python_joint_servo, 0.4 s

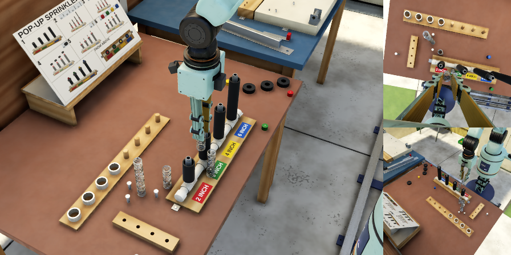R joints -4 26 121 -2 32 2, 645 35 251, 0 -2 -100, 6 -100 2, 26. Torso joints 165. Camera 251 834 1109, 34 -64 -69, -88 -47 0
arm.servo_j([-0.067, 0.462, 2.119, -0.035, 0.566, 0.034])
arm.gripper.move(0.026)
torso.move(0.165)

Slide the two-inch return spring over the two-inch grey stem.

arm.servo_j([-0.104, 0.501, 2.076, 0.004, 0.562, 0.100])
arm.gripper.move(0.024)
